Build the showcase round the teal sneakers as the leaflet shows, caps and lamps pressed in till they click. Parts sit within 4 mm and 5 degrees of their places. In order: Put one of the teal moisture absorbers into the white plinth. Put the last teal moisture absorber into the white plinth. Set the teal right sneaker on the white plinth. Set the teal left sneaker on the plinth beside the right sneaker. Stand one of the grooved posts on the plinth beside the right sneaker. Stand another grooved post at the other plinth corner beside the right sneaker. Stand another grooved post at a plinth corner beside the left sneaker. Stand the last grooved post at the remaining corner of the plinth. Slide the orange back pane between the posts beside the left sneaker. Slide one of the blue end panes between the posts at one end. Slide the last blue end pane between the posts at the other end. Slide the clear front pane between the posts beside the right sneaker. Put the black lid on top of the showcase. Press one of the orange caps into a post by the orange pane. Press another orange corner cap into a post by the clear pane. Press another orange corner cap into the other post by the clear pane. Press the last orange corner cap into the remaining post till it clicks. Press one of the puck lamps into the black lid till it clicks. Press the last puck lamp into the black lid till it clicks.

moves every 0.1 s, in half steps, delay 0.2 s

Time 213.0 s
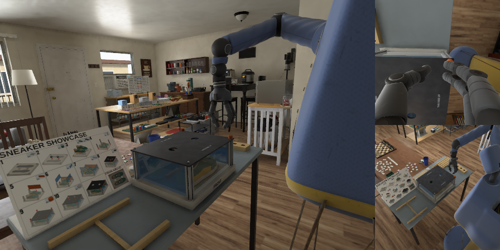C513 R534557498505600494575492435026t500474677i515523678m485523678e622434545

R413468557502532502500
R413474557504532503500
R413482557504532501500
R409488558504532503500e439502490
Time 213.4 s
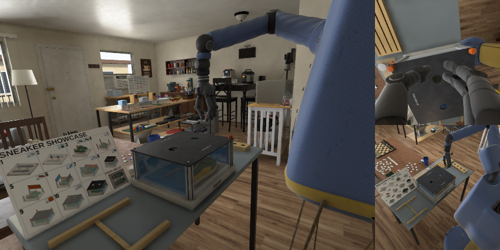C513 R515550511504600494558493419025t500475676i515523678m485523678e613432543

R407496558504532503500e437506489
R411504556504532503500e433516491
R413514557504532503500e429524490
R413524559504532503500e425530490
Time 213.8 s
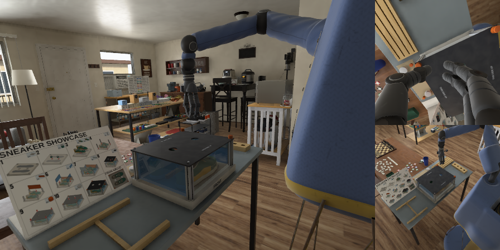C513 R496550524502600494537494407025t500475676i515523678m485523678e598433540

R418538553504530503500e425538490
R422550550504528503500
R429566545504526501500
R440576538504522501500
